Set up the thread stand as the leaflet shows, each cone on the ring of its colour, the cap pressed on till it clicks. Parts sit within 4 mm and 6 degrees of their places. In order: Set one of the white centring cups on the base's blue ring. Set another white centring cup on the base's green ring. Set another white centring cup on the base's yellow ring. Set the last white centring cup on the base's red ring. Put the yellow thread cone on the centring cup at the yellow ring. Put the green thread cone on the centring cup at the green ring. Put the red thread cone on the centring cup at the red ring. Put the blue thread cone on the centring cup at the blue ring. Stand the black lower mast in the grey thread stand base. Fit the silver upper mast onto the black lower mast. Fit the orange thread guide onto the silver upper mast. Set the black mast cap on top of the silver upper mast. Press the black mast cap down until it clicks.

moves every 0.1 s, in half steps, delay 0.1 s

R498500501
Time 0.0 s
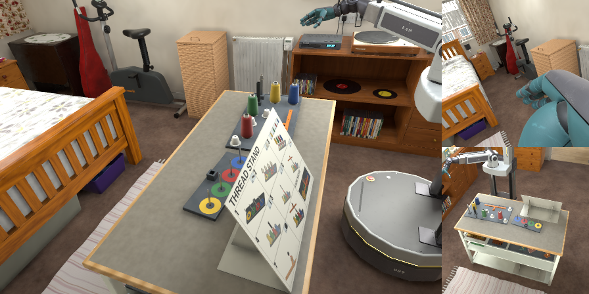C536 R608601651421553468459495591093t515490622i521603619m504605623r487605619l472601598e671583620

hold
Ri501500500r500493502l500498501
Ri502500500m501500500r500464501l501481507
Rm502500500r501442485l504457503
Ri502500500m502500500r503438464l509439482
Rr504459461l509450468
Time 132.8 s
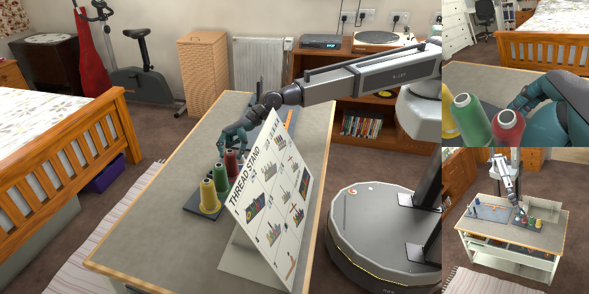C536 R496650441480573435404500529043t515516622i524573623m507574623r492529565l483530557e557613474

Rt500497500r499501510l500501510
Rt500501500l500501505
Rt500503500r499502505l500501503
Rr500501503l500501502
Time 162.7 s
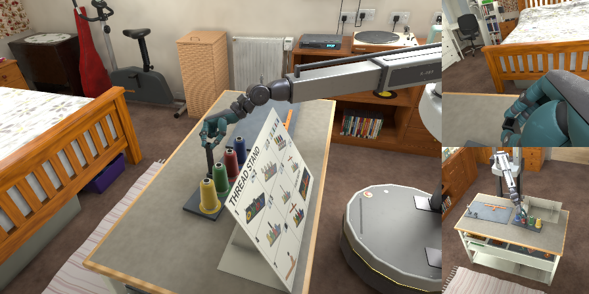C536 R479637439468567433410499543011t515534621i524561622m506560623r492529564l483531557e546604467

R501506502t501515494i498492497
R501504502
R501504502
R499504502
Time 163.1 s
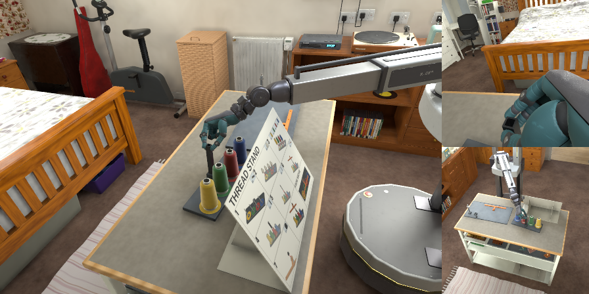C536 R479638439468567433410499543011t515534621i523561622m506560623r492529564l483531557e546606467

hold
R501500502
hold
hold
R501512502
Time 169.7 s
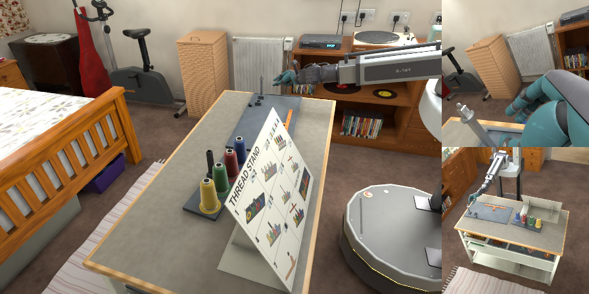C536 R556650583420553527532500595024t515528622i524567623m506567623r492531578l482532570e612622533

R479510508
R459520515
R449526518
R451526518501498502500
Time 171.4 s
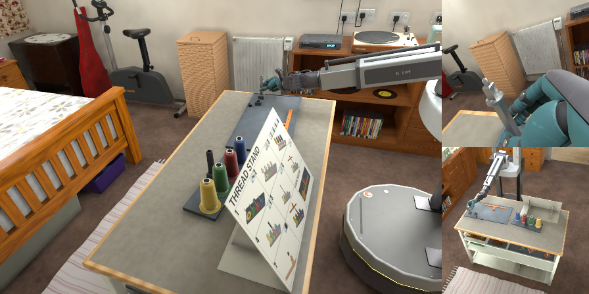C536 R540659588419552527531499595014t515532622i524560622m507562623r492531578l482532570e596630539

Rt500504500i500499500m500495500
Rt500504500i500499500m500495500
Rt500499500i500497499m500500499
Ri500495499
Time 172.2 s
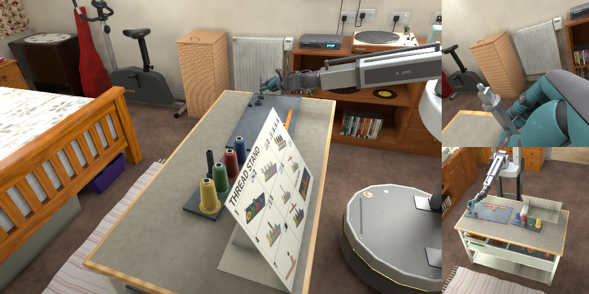C536 R540659588419552527531499595009t515533622i524557622m506558623r492531578l482532570e596630539

Rt502520492i498493498m500489495
R500490500t502517493m499488495r500499496l502499496
R500478500r500499496l502500496
R500466500r500499496l502500496
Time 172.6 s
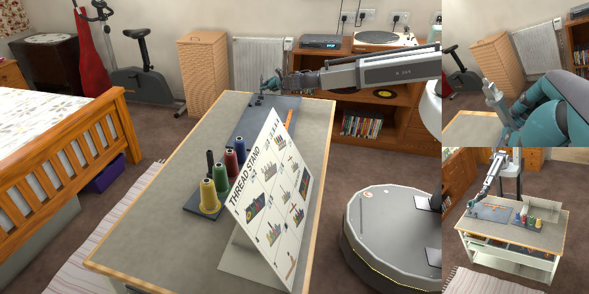C536 R540658588419552527531499595005t515538621i523558622m506558623r492530575l483531566e596628539

R498458501r500499496l501499496
R498460501r500499496l500499496
R500468500
R501482502t500516493r500499496l500500497
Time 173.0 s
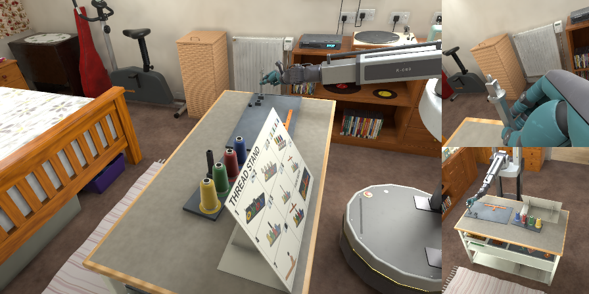C536 R540650588419552527531499595005t516538621i523559622m505556623r492529571l484530561e596622539

Rr500499496
hold
Rt500516494r500500496l500501498
R497500497500498500500
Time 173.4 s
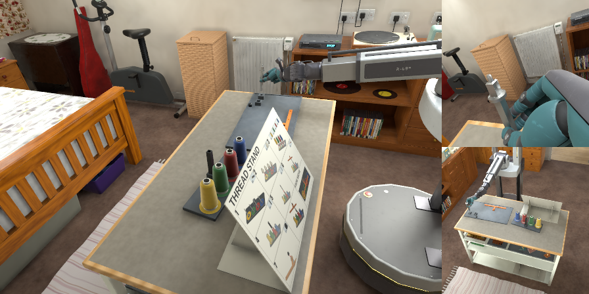C536 R540648588419552527531499595005t516538621i523559622m505557623r492528567l483530558e597620539

R489496476500492500500
R480492451500484500500
R470488429502478501500r500501498
R464484414502472501500
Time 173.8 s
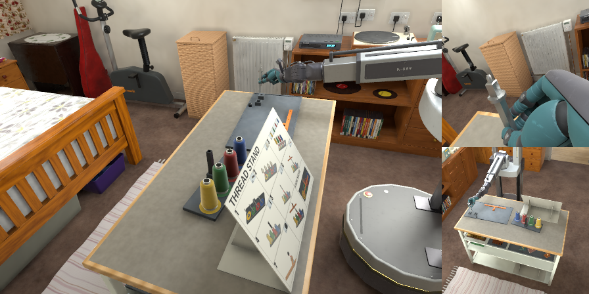C536 R536646578417552519521498598005t516538622i523559622m505557623r492528565l483531556e597619533

R460484407502470499500
R460484405502468499500
R460484405501468502500
R460482405501468502500
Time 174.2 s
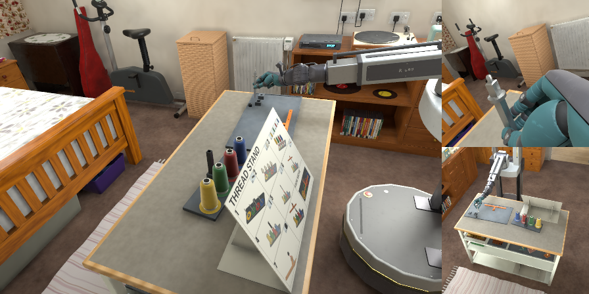C536 R529643559414552503501497600005t516538622i523559622m505557623r492529564l483531556e597617525

R460482405502468501500t499516493l501500501
R458482406502468501500
R458484406502468499500
R457484404502468499500
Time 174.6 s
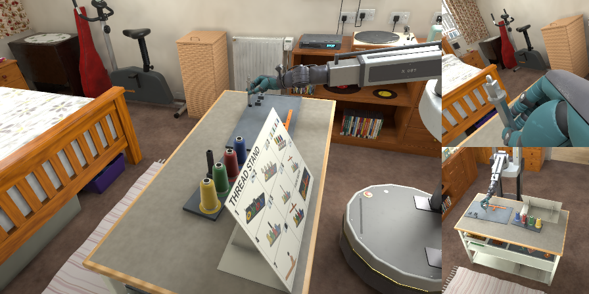C536 R520639537416551484479495598005t515538622i523559622m505557623r492529564l483531556e595615516

R458482406501468502500
R457482404501466502500
R458482406502468501500
R458482406502468501500
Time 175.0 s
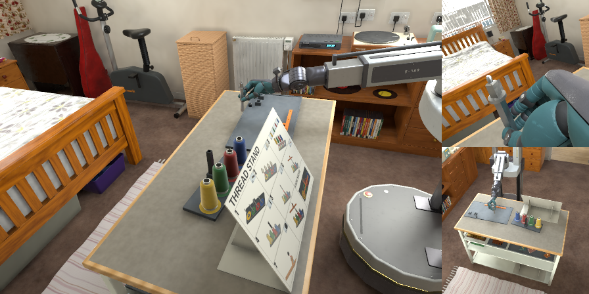C536 R511636515421551466456494590005t515538622i523559622m505557623r492529564l483531556e589612508

R457482404502468499500
R458482406502468499500t499515493i500494498
R457482404501466502500
R455482404501468502500
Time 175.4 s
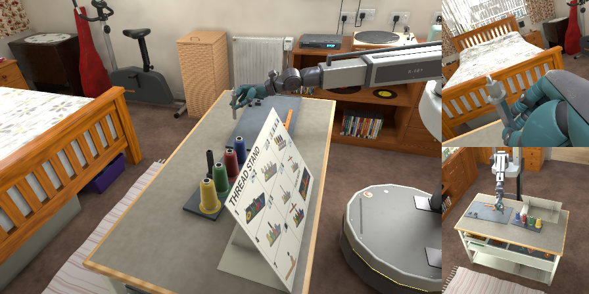C536 R502632494431552450437492577005t515538621i523559622m505557623r492529564l483531556e581609499

R455482404502468501500
R455482404502468501500
R457482404500468500500
R458482406500468500500
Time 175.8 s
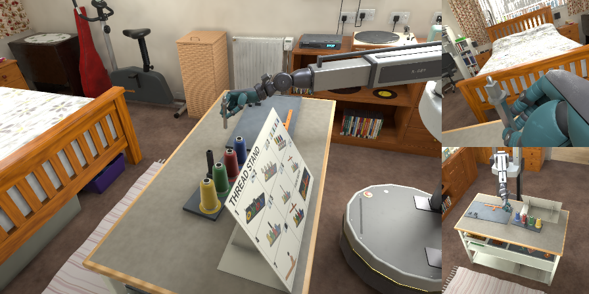C536 R493629472444553436421490560005t514538621i523559622m505557623r492529564l483531556e570607491

R459482412502470501500
R462484421502474501500
R472488441500480500500
R482492464498486501500t499515494m500488494
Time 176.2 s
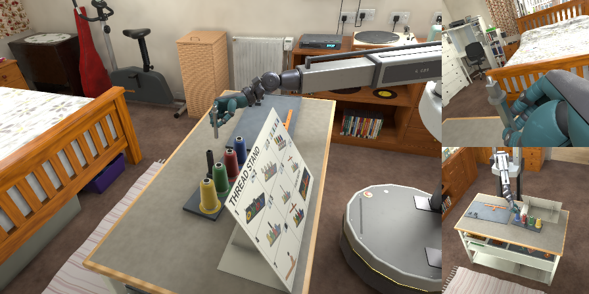C536 R485625452458554427410489543005t514538621i524559622m505557623r492529564l483531556e558604483

R491494484498492501500
hold
R499498502
hold
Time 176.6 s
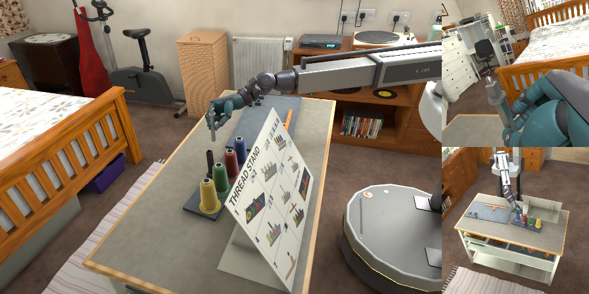C536 R484625449462554425408489538005t514537621i524558622m506557623r492529564l483531556e554603481

hold
hold
hold
R501498504
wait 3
R494500485501502498500
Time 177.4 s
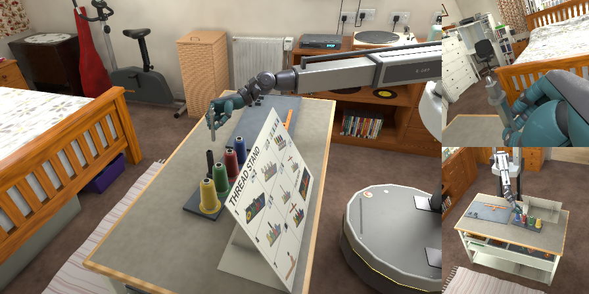C536 R484625449462553424408489539005t514537621i524558622m506557623r492529564l483531556e554603481

R488502470501504496500
R486502462500506494500
R485502467498506494500
R489500474499504496500
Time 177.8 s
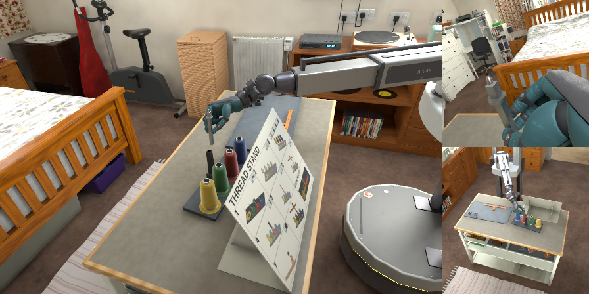C536 R482625443462555426409492541005t514537621i524558622m506557623r492529564l483531556e552602475

R493502481501502496500
R495504491
R498506499
R501506502
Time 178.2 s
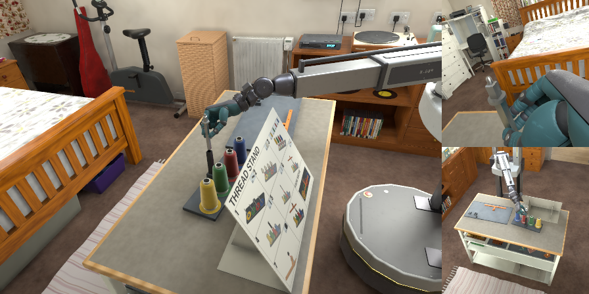C536 R480626439462556427410495543005t514537621i524558622m506557623r492529564l483531556e549602470

R501504504
R501504502
R501504502
R501506502
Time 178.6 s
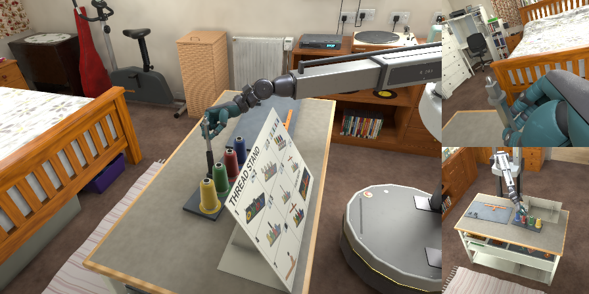C536 R480627439462556427410495543005t514537621i524558622m506557623r492529564l483531556e549603470

hold
R499502502
hold
hold
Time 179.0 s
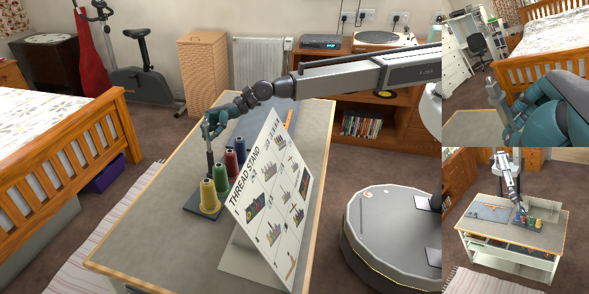C536 R480628439462556427410495543005t514537621i524558622m506557623r492529564l483531556e549604470

hold
R501512502
R501524502
R501524502t500515494i499495499m499487493
R501518502t500511496i499496499m500490495
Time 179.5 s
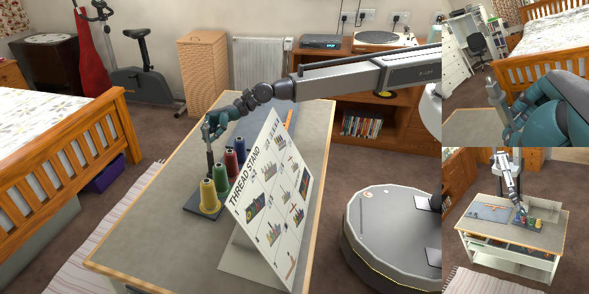C536 R480631439462556427410494543005t514537621i524558622m506557623r492529564l483531556e549606470

Rt500504499i500499500m500497499r500500499
R501502502t500499500i500500499m501501500r500500501l499500500
Ri500501500r499500500l499500500
Ri500501500m500501500r500500499l501500500
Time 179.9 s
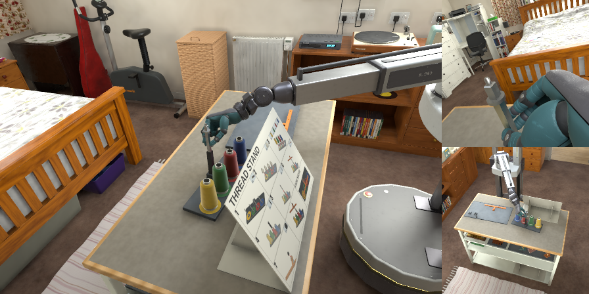C536 R480634439462556427410494543007t515536622i524559622m506558623r492529564l483531556e549608470

Rt500500499i500502500m500501500r500500499l501500500
Rt500497500i500503500m500503500
Rt500496500i500504500m500504500
Ri500502500r500500501l500500501
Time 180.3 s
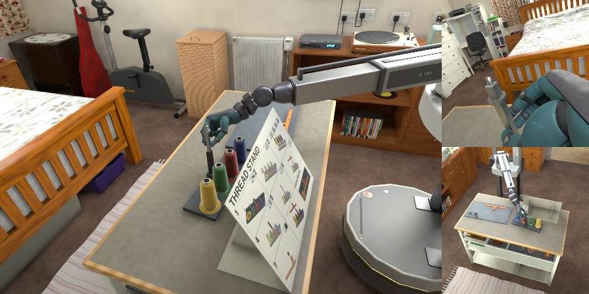C536 R480634439462556427410495543012t515534621i523562622m506560623r492529564l483531556e550608470

Rt500497500i500503500m500504499r499501507l500500506
Ri500502501r499501506l500499508
Ri500502501m500502500l500500506
Rr500500505l500500506
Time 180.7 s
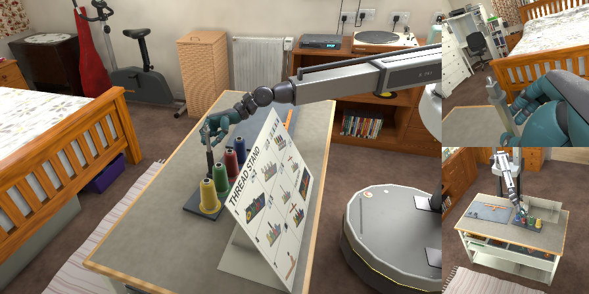C536 R480634439462556427410495543019t515531621i524565623m506564622r492530570l483530562e550608470

Ri500499500r500500505l500502507
Ri500499500r500500505
Rr500501503l500502505
hold
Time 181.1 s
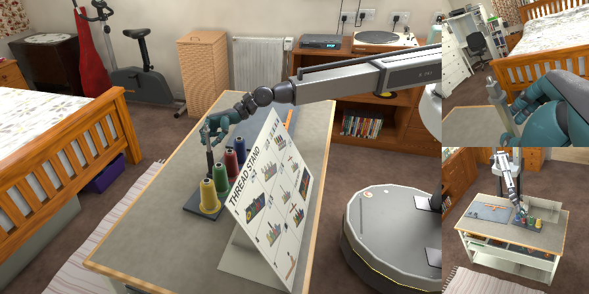C536 R480634439462556427410495543019t515531621i524565623m506565623r492530577l482532569e550608470

R503494510r500501501
R511482524
R522472542500502500500t500497501i500503500m500503500l500500501
R532468557499506498500t500493501i500507500m500507500
R543476565501512496500t500492500i500508500m500508499
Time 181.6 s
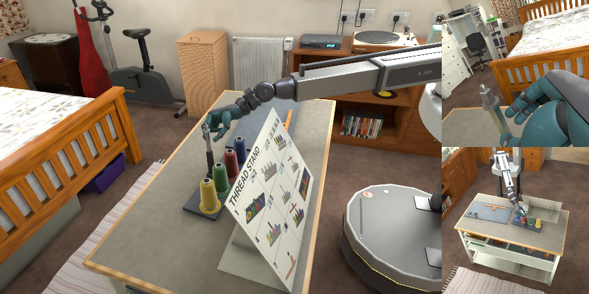C536 R483629445461556427410495544022t515529622i524566623m506566623r492531578l482532570e554604476

R552494562503522489500m500505500
R557512557505530486500
R557520555504532484500
R557522555506532484500
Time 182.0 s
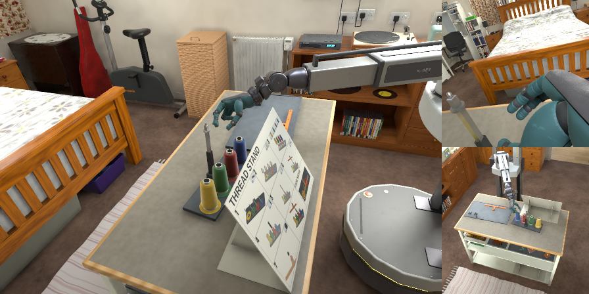C536 R493629457455560434417499556035t514523622i524573623m506573623r492531578l482532570e565601479

R557520557506534484500
R557520557506534484500
R555522556506534484500
R555522556506534484500
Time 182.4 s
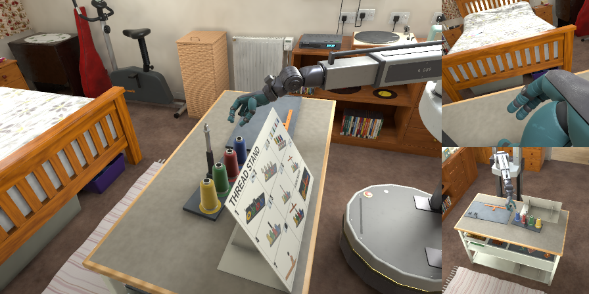C536 R505633469448568449434505575036t514522622i524573623m506573623r492531578l482532570e577600479

R555522556506532484500
R555522556505532482500
R555522556505534482500
R555520556506534484500
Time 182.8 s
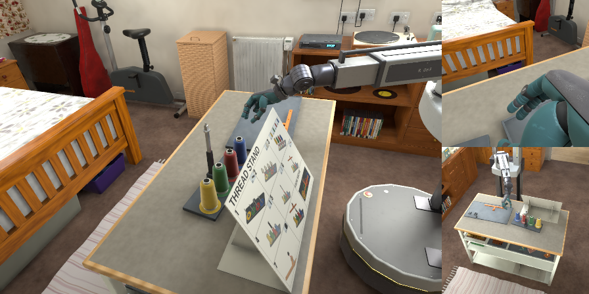C536 R517638482445576464454509589036t514522622i524573623m506573623r492531578l482532570e585599479

R554522554506534484500
R554522554505534482500
R553522556503534482500
R553522556504534484500
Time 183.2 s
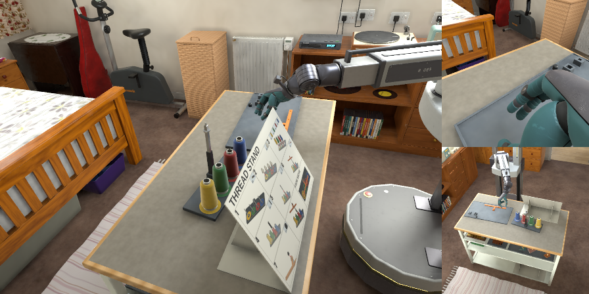C536 R529642494448583481479509597036t514522622i524573623m506573623r492531578l482532570e589600480

R553524556506532484500
R553524556505532482500
R553522556505534482500
R550520555505534482500
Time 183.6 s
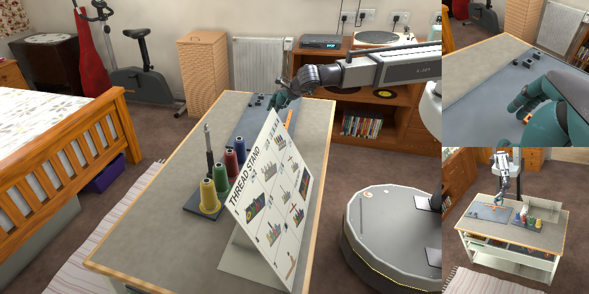C536 R541647506454589496504507600036t514522622i524573623m506573623r492531578l482532570e591602483

R547520549504530484500
R539518543505524486500
R527512532504518491500
R516508521502512493500
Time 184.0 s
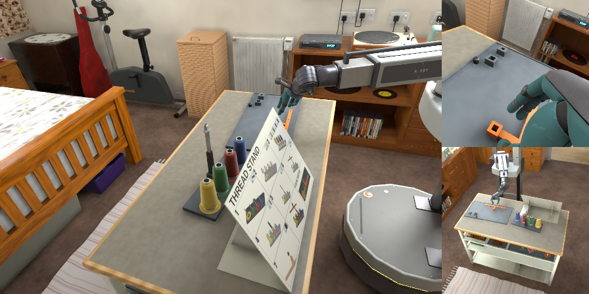C536 R552651517465593508526502597036t514522622i524573623m506573623r492531578l482532570e591604487

hold
hold
hold
hold
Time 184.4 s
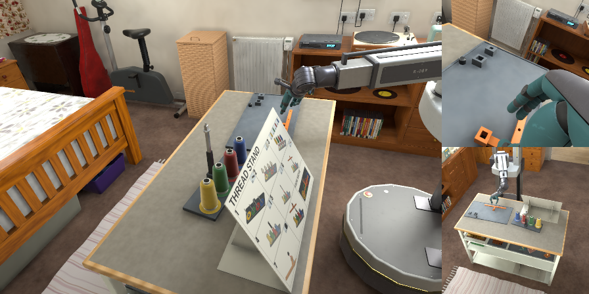C536 R554652520468594511531500595036t514522622i524573623m506573623r492531578l482532570e590605488

R491522506
R480544510
R474552511
R476552511
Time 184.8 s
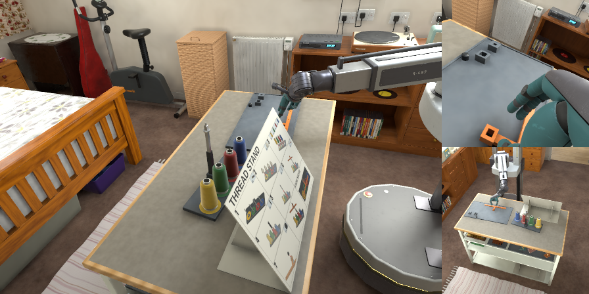C536 R551660521468594511531500595036t514522622i524573623m506573623r492531578l482532570e586611489

R480544510
R485534506
R489528505
R491522505
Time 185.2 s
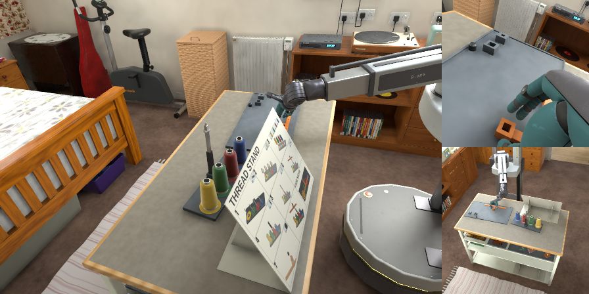C536 R548667522468594511531500595036t514522622i524573623m506573623r492531578l482532570e583617490

R495512504
hold
Rt501502500i500499500m500498500
Rt501505500i500495500m500494500
Rt500508500i500492500m500491500
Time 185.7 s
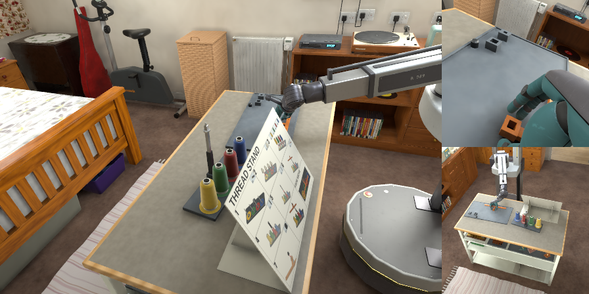C536 R547669522468594511531500595033t515524622i524572623m506572623r492531578l482532570e582619491

Rt500510501i500489500m500489500
Rt500508501i500495500m500494500
Rt500500501i500495499m500495499
Rt501507497m499495498r500500498l501500499
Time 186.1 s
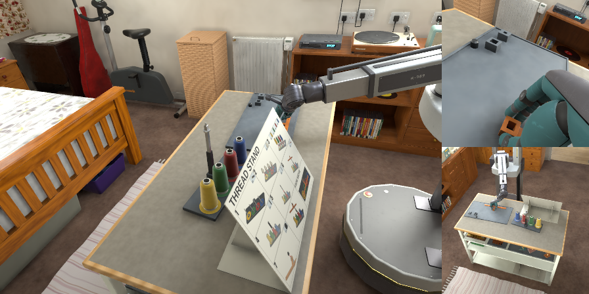C536 R547669522468594511531500595019t515530623i524565623m507565624r492531578l482532570e582619491

Rt502516493i499491498m499491496r500499496l501499496
Rt503525489i498489497m499488495l502499496
R501492502r500499496l502499496
R501478502i498488497m499487495r500499496l502499496
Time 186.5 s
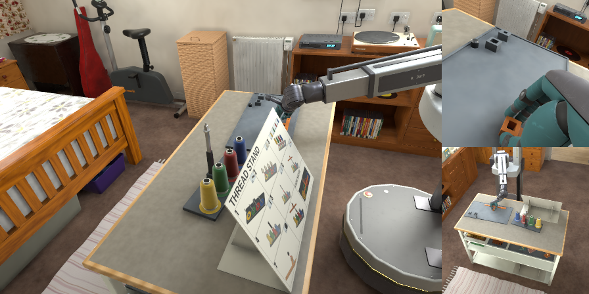C536 R547669522468594511531500595017t515531622i524563623m506563623r492530575l483531566e582619491

R499464502t502516494i499491498m500491497r500499496l501499496
R499452502r500499496l501499496
R495442504501502502500t502518493i499489498m500489496r500499496l501499496
R490432503501504502500t502521492i498488497m499488495r500499496
